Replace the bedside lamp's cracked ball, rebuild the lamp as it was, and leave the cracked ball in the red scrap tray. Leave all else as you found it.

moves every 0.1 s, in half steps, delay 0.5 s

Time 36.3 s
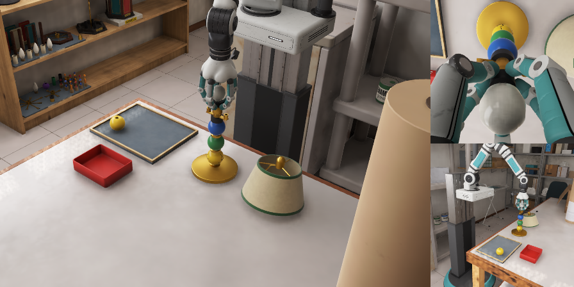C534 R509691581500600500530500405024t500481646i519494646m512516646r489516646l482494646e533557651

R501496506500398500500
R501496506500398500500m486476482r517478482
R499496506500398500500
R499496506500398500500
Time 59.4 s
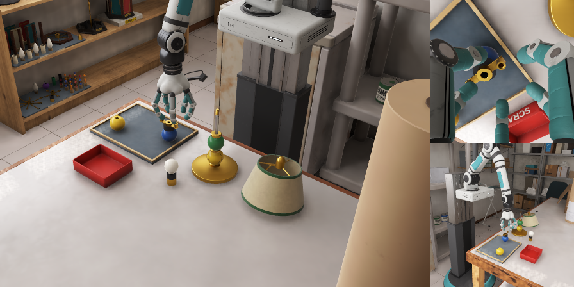C534 R480719611508599488438495422061t500461646i536488646m522530646r477531646l464488646e507565652

R550494458481502488500
R533504472487502491500
R517504488493502495500
R504500498
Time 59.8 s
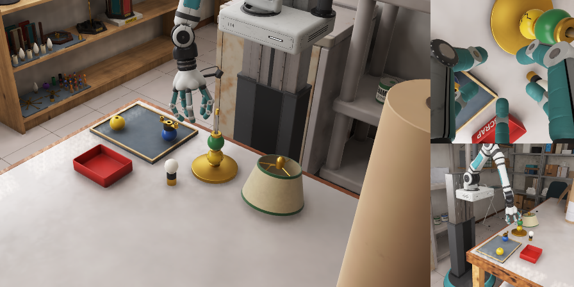C534 R495712597518594470434489425064t500460647i537488646m523532647r476532647l462488647e514562652

hold
hold
R504512496
R507526489
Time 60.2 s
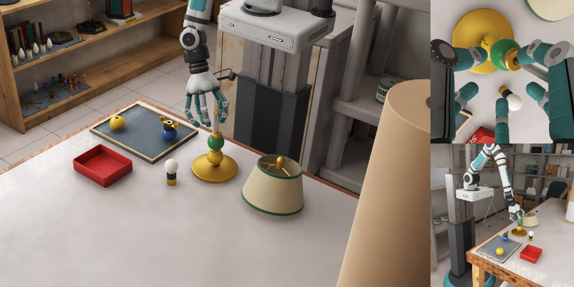C534 R505711588524588459432485428064t500460647i538488646m523532647r476532647l462488647e515564649

R510538483
R512542481
R512536485
R507526491t500502500i499500500m499499500r502498500l502500500
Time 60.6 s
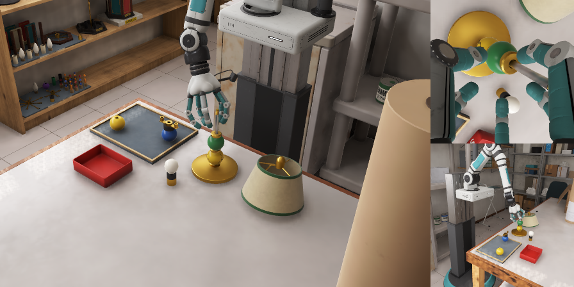C534 R505712588524588459432485428064t500460647i538488646m523532647r476532647l462488647e514564648

R504514498t500506500i495501500m497496500r504495500l505501500
R502506500t500509500i492503500m495493500r506493500l509503500
Rt500505500i490503500m494492500r504495500l505502500
Rt500506500i495502500m497496500r504495500l505502500
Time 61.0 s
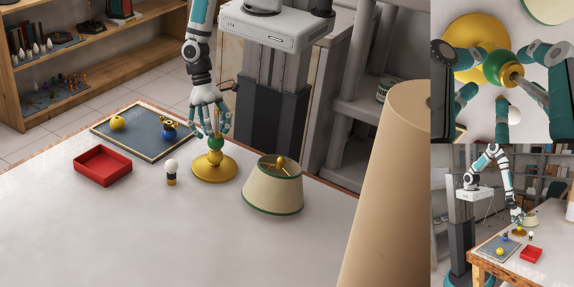C534 R508720583525588459432485428064t500460647i538488646m523532647r476532647l462488647e513571640

Rt500505498i495502498m497496498r504494497l506502498
Rt500513494i485505492m491487492r511485491l518506492
R500496502t500520490i474508486m484478486r517477485l527509486
R500480502t500522489i472509484m483476484r518475483l529509483
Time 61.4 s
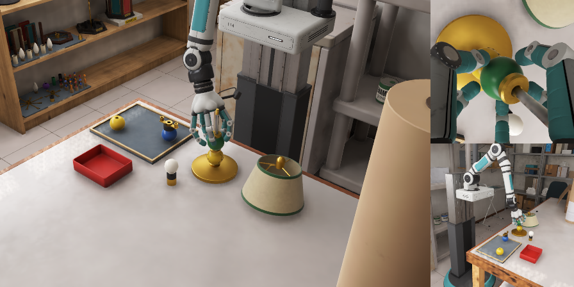C534 R509724582524588459432485428052t500466647i533489647m520528647r481527647l468490647e512573639

R498460502i473509485m483477485l529509484
R498442504m483477486
R498430504
R500424502i473508486
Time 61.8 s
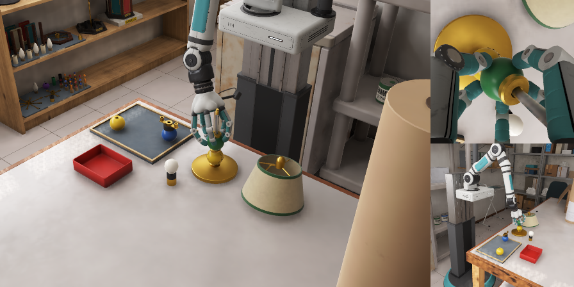C534 R509723582524588459432485428047t500468646i530490646m518525646r482525646l470490646e512573639

R500422502
R498422502
R498424502
R498424502
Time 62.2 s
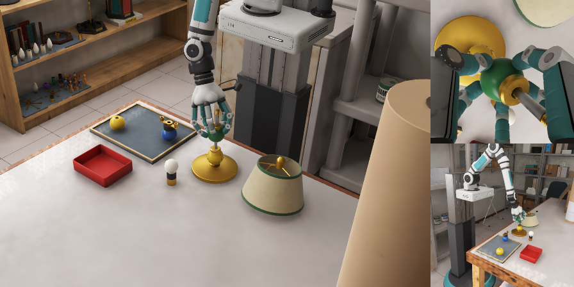C534 R509712582524588459432485428047t500468646i530490646m518525646r482525646l470491646e517565646

R498422504
R500416514
R501412526500502498500
R499414548500504498500m483478486l529507485
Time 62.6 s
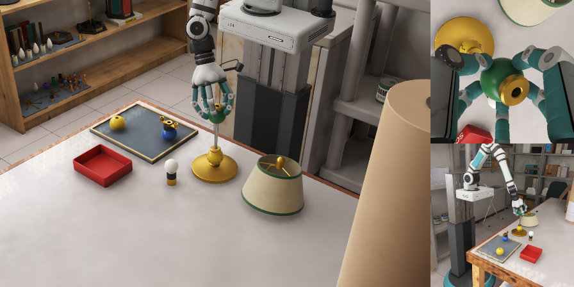C534 R509696582524588459432485428047t500468646i530490646m518525646r482525646l470491646e523556657

R494420569500504500500
R487434584500504500500
R478452593500504500500
R465474597500504500500
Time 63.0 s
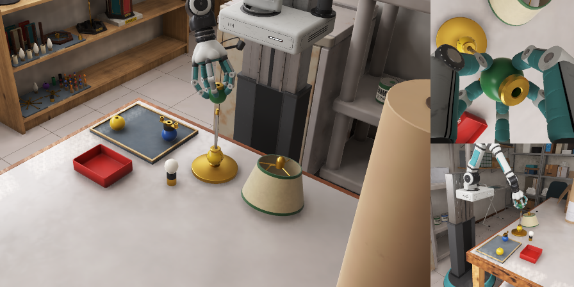C534 R509678584524588458431485429047t500468646i530490646m518525646r482525646l470491646e531549670

R455494598500504500500
R446514591502504500500
R439532581502504500500
R431550568500504500500
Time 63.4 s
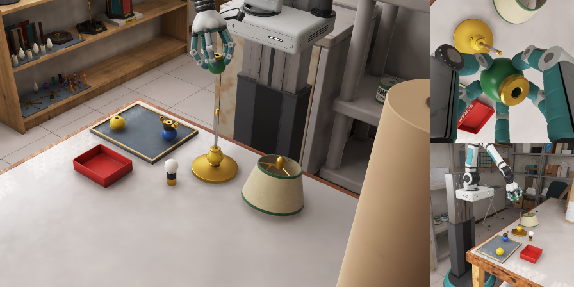C534 R506663602522587457429485432047t500468646i530490646m518525646r482525646l470490646e543544689

R430564558500504500500
R433574548502504500500
R436580541502506500500
R439586533
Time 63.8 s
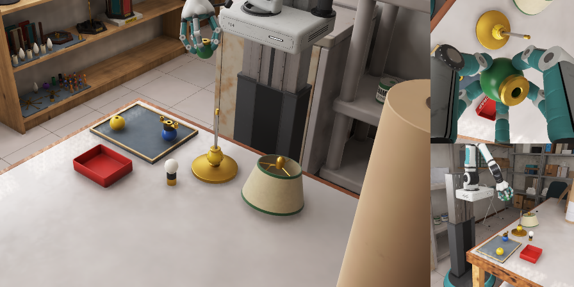C534 R495665621521587456427485434047t500468646i530490646m518525646r482525646l470490646e545544693

R443588527500504502500
R450592520500506502500
R455596515500506502500
R461598512500506502500i472507486
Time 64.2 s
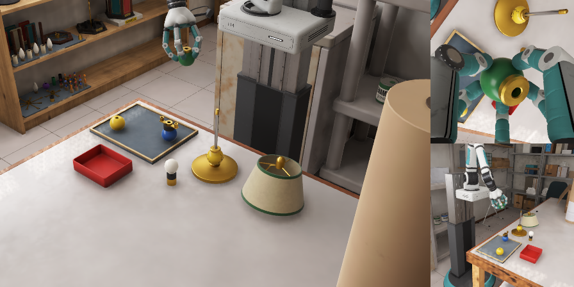C534 R480681632520587456424485436047t500468646i530490646m518525646r482525646l470490646e526547685

R467600510
R473602507500504502500
R479602506500506500500
R486594504500506500500
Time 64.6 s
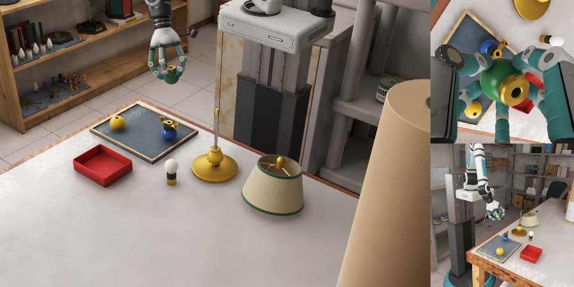C534 R469701636519587455422485439047t500468646i530490646m518525646r482525646l470490646e503557680

R492582503500504502500
R496564502
R500546502500502502500
R502532502
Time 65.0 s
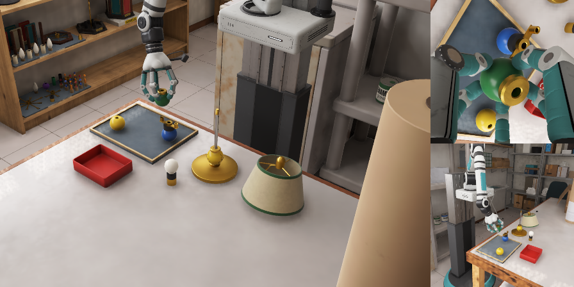C534 R462724637517587454420485442047t500468646i530490646m518525646r482525646l470490646e484573676

R502522502t500517492i479505490m487483490r513481489l523505489
Rt500506498i492502497m495494497r505493497l508502497
R500500500500502500500t500499500i500500501m500500501r500500501l500500501
Ri501500500m500501500r500501500l499500500
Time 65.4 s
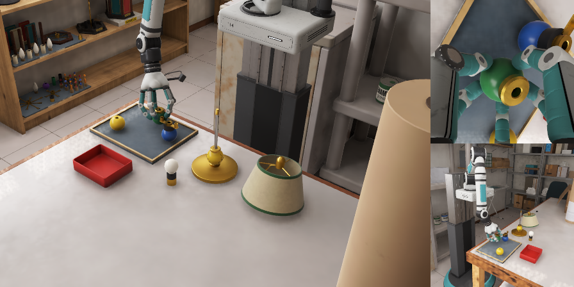C534 R460740638516587454419485443047t500468646i530490646m518525646r482525646l470490646e475586674

hold
Rt500500499i500500499m500500499r500500499l500500499
Rt500498499i502499499m502502499r499502499l498499499
Rt500495500i505498500m504504500r496505500l495498500
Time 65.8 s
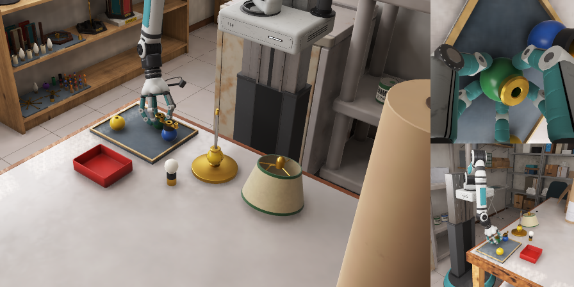C534 R460743638516587454419485444049t500467647i531490646m519526646r481526647l469490647e473589673

Rt500495500
R502498502m502503501
Rt500499500r499501500
hold
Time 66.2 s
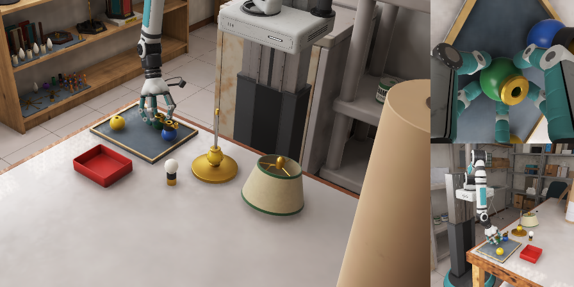C534 R460743638515587454418485444053t500465646i532490646m520527646r480527646l467490646e473589673

hold
R499480510
R496462521t500499500i501500500r500501500l499500500
R495452527
R497450523m501501500
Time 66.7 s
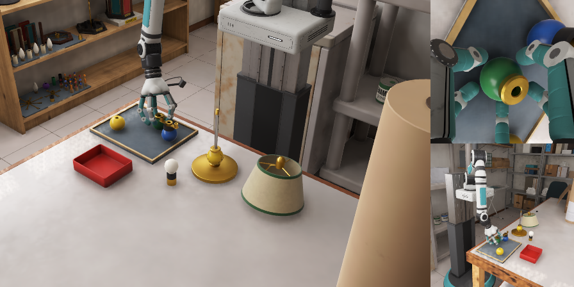C534 R460743638515587454418485444063t500461646i537488646m523531647r477532647l463488647e473589673

R506454503500498500500
R522458481500496500500
R541460457500494500500
R556458439500492500500
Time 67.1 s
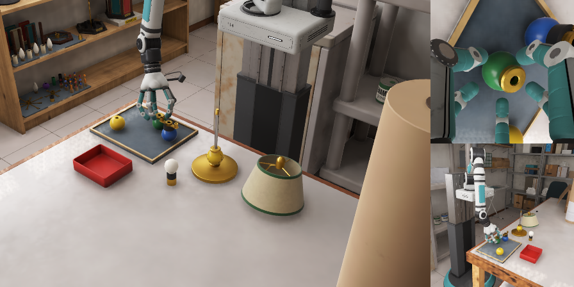C534 R459736641515587454418485444063t500460646i537488646m523532647r477532647l462488647e476583677

R563462431500492500500
R564470428500492500500
R564478426500492500500
R564482424500492498500
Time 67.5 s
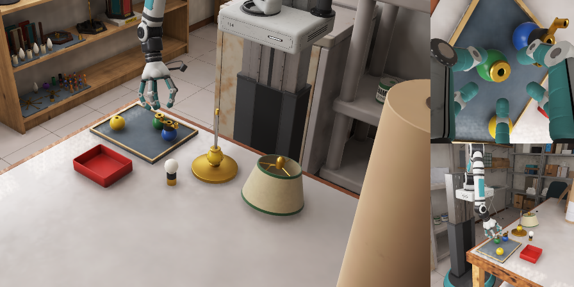C534 R464727638516587454420485442065t500460646i538488646m524532647r477533647l462488647e483575675

R566488424498490498500
R566496426498492500500
R564502426498492500500
R562508425498492498500
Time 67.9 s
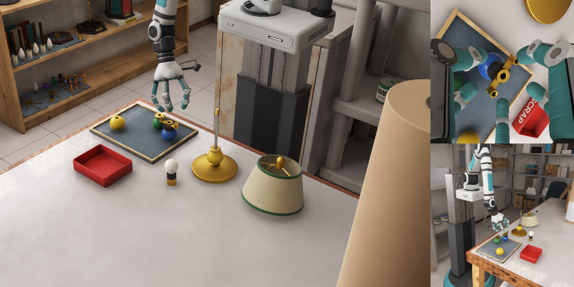C534 R478720621519588456424485437065t500460646i538488646m524532647r477533647l462488647e494568665

R560516429500492498500
R555522435500492500500
R541522453498494500500
R525520471
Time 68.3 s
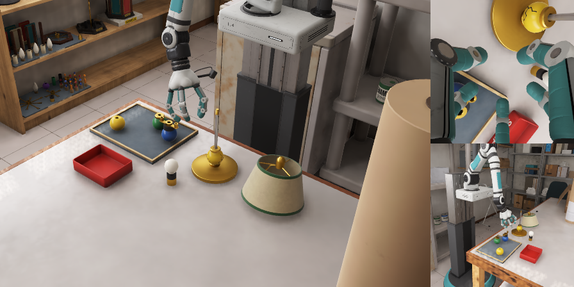C534 R492719604522588457428485432065t500460646i538488646m524532647r477533647l462488647e503568654

R511510489
hold
R498498502
R498498502500498500500
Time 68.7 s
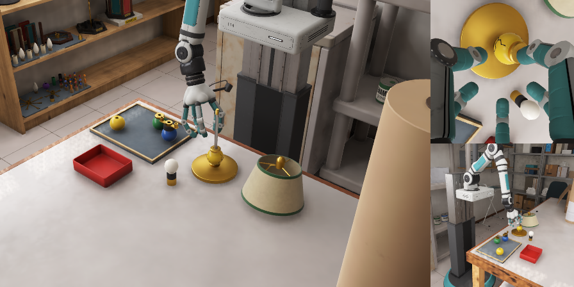C534 R504724590524588459432485429065t500460646i538488646m524532647r477533647l462488647e508572642

hold
R500498504
R502502504
R504512498
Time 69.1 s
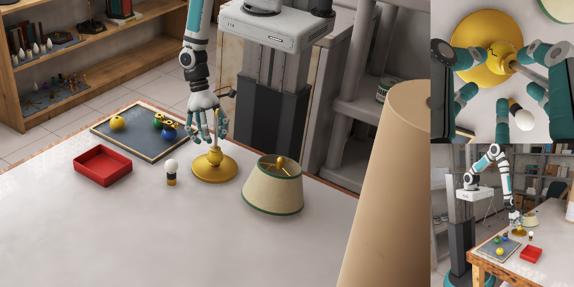C534 R505725588525587458432485429065t500460646i538488646m524532647r477533647l462488647e508574640

R507524491
R512536485
R514544480
R510538485
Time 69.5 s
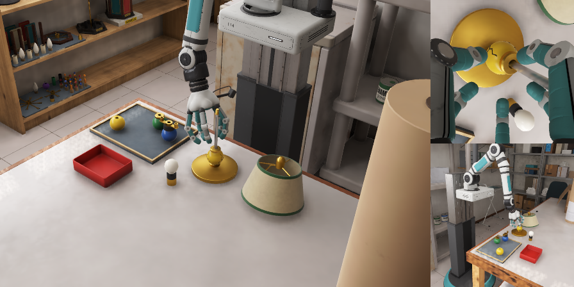C534 R505726588525588459432485428065t500460646i538488646m524532647r477533647l462488647e508574640

R507526491t500501500i499500500m499499500r501498500l502500500
R504514496t500504500i496501500m497496500r503495500l505501500
Rt500508500i493502500m495493500r505493500l508502500
R500500502t500510501i491503501m494492500r503496500l505502500
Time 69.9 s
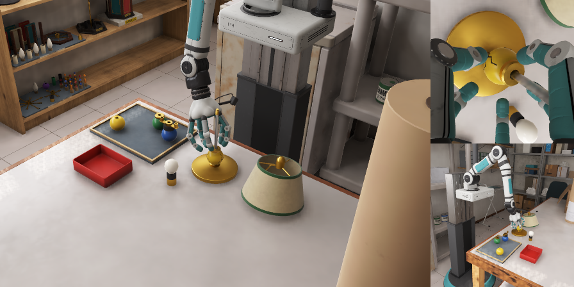C534 R508733584525588459432485428065t500460646i538488646m524532647r477533647l462488647e508581634

Rt500504501i496501501m497496500r503496500l505502500
Ri499500500m499499500r501499500l502501500
Rt500508496i489504495m492489495r508489495l512504496
R500496502t500517492i478507489m486480488r514480489l522507489
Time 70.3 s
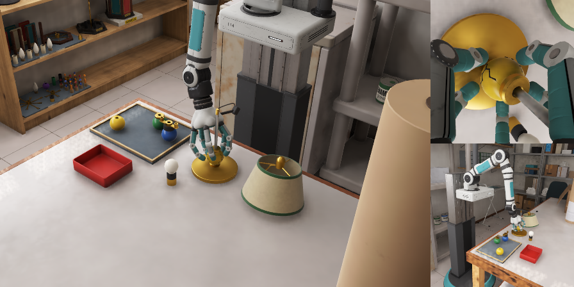C534 R509738582525588459432485428056t500464646i534489646m521529647r480529647l466489647e507584631

R500480502t500522488i471509483m481474482r518474483l529509483
R500462502i472509485m482475484
R498442502l528509484
R500430504t500520490r517476484
R500424504l528508485
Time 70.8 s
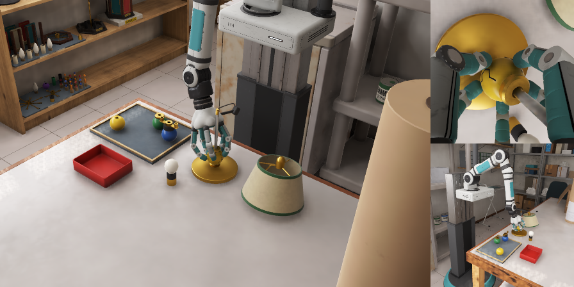C534 R509738582525588459432485428049t500468647i531490647m519526647r481526647l469490647e508584631

R500422502
R498422502
R498424504
R498424502
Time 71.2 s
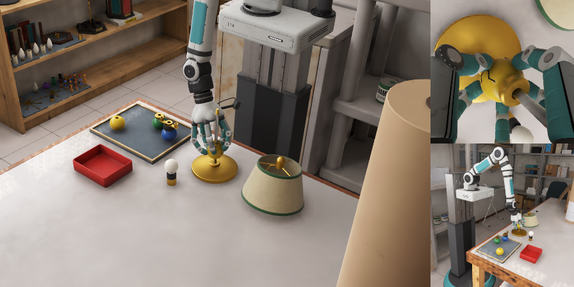C534 R509728582525588459432485428047t500469646i530490646m519525646r482525646l470491646e511575637

R500424502
R500422504
R498426504
R498436502
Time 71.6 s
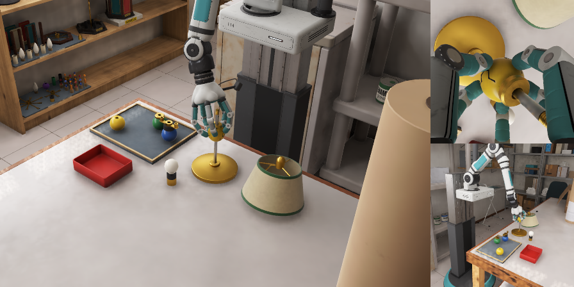C534 R509712582525588459432485428047t500469646i530490646m519525646r482525646l470490646e518563647

R498448502
R491468507500502500500
R479488512500504500500
R462508520500506500500
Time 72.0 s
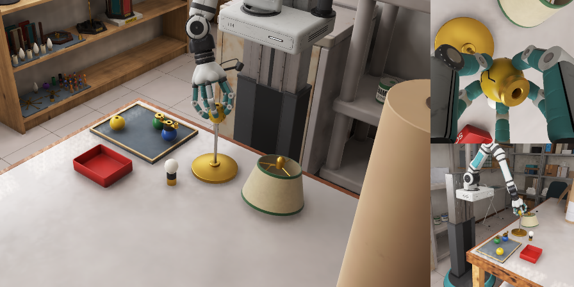C534 R509695582525588459432485428047t500469646i530490646m519525646r482525646l470490646e524555658

R445520526500508500500
R429532534500510500500
R418540539498512500500
R414546544498514500500
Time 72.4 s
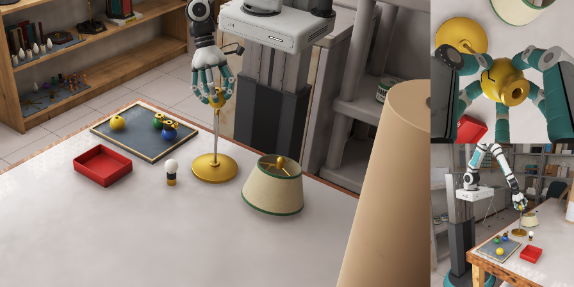C534 R508686583524588458431485429047t500469646i530490646m519525646r482525646l470490646e527552663

R414550544500514500500
R416552542500514500500
R416552542500514502500
R416554542500514502500
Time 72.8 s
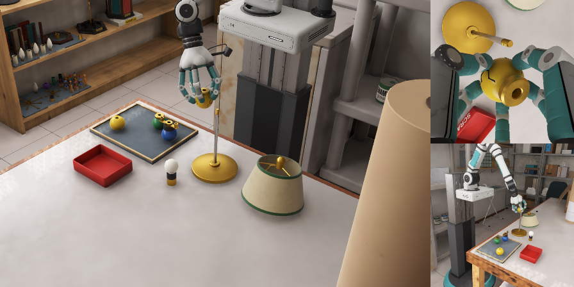C534 R494692589522588457427485433047t500469646i530490646m519525646r482525646l470490646e518555662

R418556541500514500500
R422558539500514500500
R424562537500514502500
R426566537500514502500
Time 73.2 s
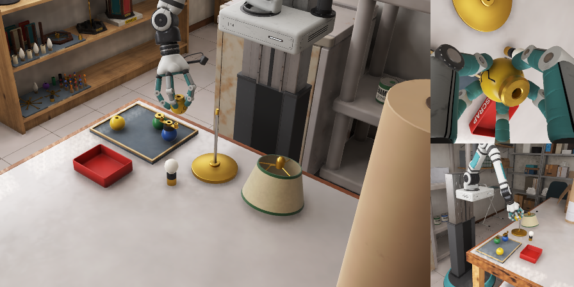C534 R475703597518587454420485441047t500469646i530490646m519525646r482525646l470490646e504563660

R431570534500514502500m482477484
R443572529500512502500
R458568521500512502500
R476556515500510500500
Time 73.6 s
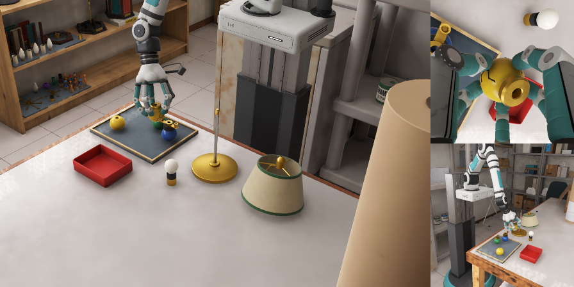C534 R457716606513587453415486450047t500469646i530490646m519525646r482525646l470490646e489574661

R491544507500506500500
R498530504
R500520502t500516493i479506490m486482490r513481489l522506489
R500510500t500505498i492502497m495494497r505493497l508502497
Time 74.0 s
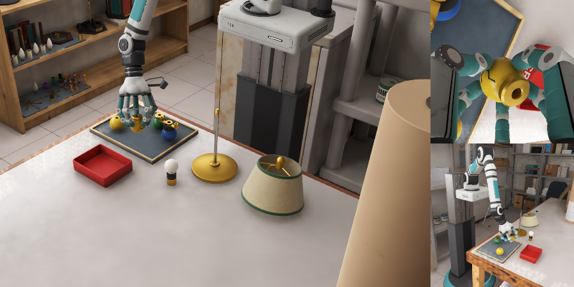C534 R442733612508587452410485458047t500469646i530490646m518525646r482525646l470490646e478588662

Rt500499500i500500501m500500501r500500501l500500501
Ri501500500m501500500r500501500l500501500
Rm500500499l500500499
Rt500500499i500500499m500500499r500500499l500500499
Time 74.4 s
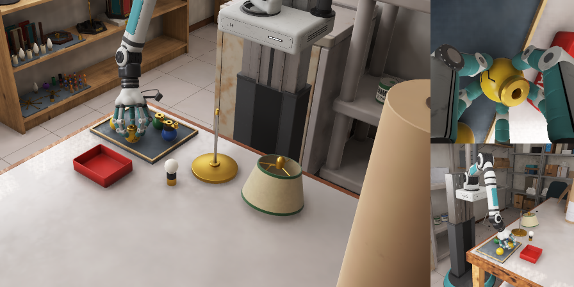C534 R440742614506587452409485462047t500469646i530490646m518525646r482525646l470490646e474595661

R502498502t500498499i502499499m501502499r499502499l498499499
Rt500495500i505498500m503504500r497504500l495498500
Rt500495500m503504500r496504500l495498500
Rt500497501r498503501
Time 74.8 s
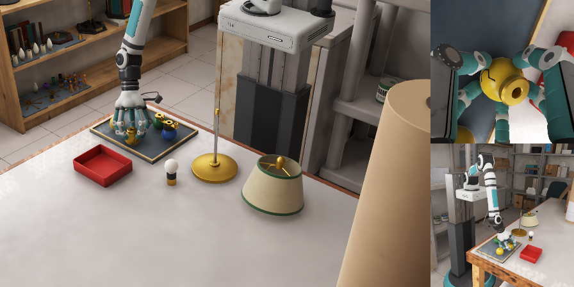C534 R440743613506587452409485462051t500466646i532490647m520527647r481527647l468490647e474595661

Rr499501500l499500500
hold
hold
R499480512
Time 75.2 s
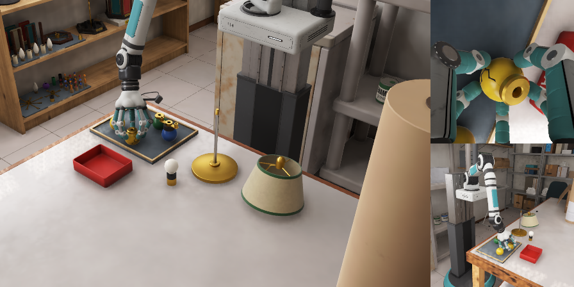C534 R440743613506587452409485462058t500463646i535489646m522530646r479530646l465489646e474595661

R498460522t500502500i500500501m499499500r501499500
R499450526502500502500t500505500i496501500m498497500r503496500l504501500
R501454524504498502500t500505500
R500466514508490503500t500505500i495502500m498497500r503496500
R500480502517484504500i496502500m498497500l504501500
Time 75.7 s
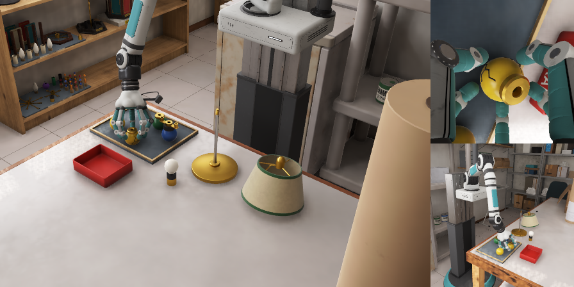C534 R440741614506587452409485462062t500461647i537488646m523531646r477531646l463488646e474594662

R501486492521480508500i498501500m499499500l502501500
R505486487523476509500t500509497i489504496m493491496r507490496l511504496
R504486485523476509500t500499500i499500500m499499500r500499500l501500500
R502488486523478509500t500498501m500500501r499502501l499500501
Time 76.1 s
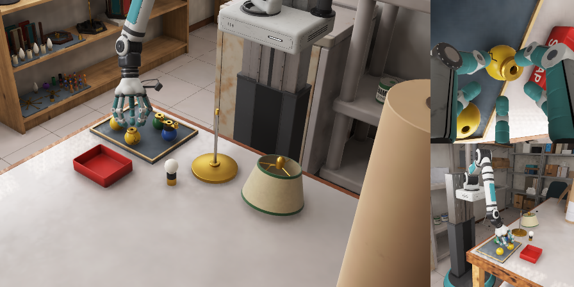C534 R439732619506589455410485458053t500467647i533489646m521529646r480528646l466489646e478586665

R505490487523478507500
R504490485523476507500
R502492486523476509500
R502494486523478509500
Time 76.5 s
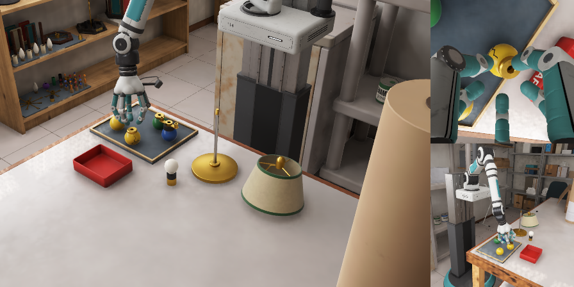C534 R439730617506596471420488442040t500472645i526492645m517523644r484522645l473491644e482583660

R503498490519482506500
R502502496513488505500
R502502500506494503500
hold
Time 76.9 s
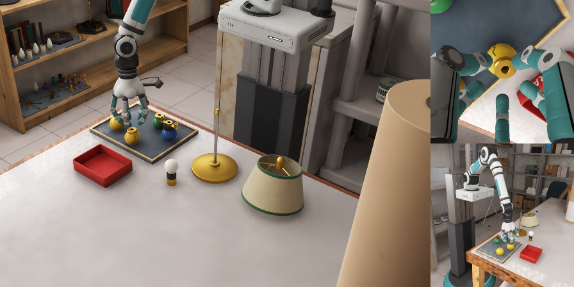C534 R440728614503599489432495427048t500468647i530490646m519526646r482526647l470490646e486582654

hold
hold
R500514502
R500528500
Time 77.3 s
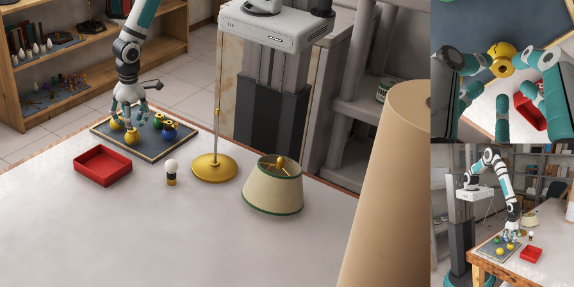C534 R440728612500600500439500421048t500468647i530490646m519526646r482526647l470490646e488584650

R500532500
R500528502
R502518504
R502508502
hold
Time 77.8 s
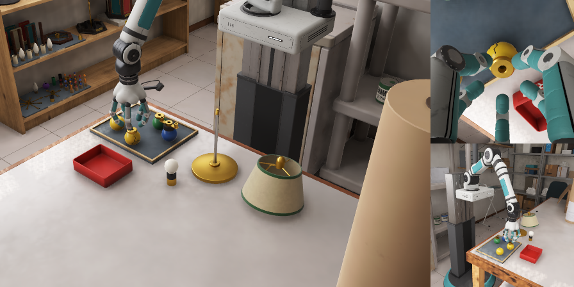C534 R440731612500600500439500420048t500468647i530490646m519526646r482526647l470490646e487586649

R500498502
Rt500502500i499500500m499499500r501499500l501500500
Rt500506500i496501500m498497500r503496500l504501500
hold
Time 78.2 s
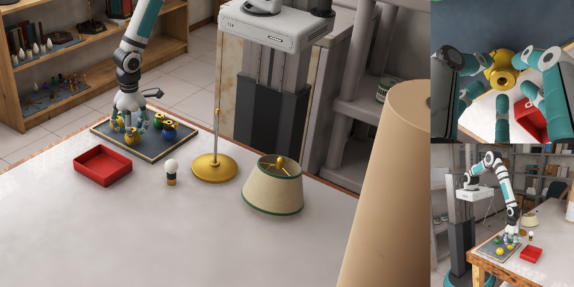C534 R440736612500600500439500421048t500468647i530490646m519526646r482526647l470490646e486589647

Rt500506500i496502500m497497500r503496500l504501500
Rt500506500i496502500m497497500r503496500l504501500
Rt500506500i496501500m498496500r503496500l504501500
Rt500506500i496501500m498496500r503496500l504501500
Rt500501499i496501500m501500500r500499499l504501500
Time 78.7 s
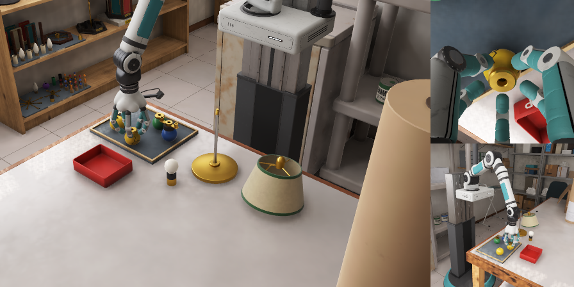C534 R440736612500600500439500421042t500472647i528491646m517524646r483524647l472491646e486589647

Ri495502500r500500499l504501500
Ri500500499l504502500
Rt500504498i497501498m497496498r503495498l502501498
Rt500507498i493502497m495493497r505492497l505502497
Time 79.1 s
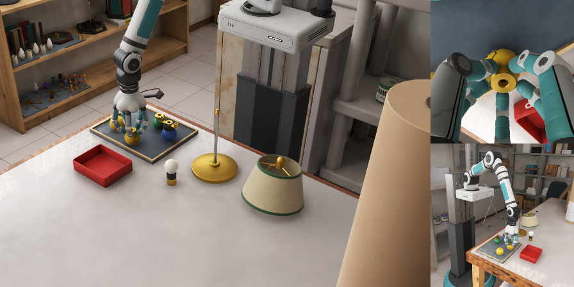C534 R440736612500600500439500421032t500478647i524492646m515521647r486520647l476492646e486589647

Rt500505499i494502498m496494498r504494498
R500494502m497496499l503501499
R500488502m497496498
R502482502t500504498
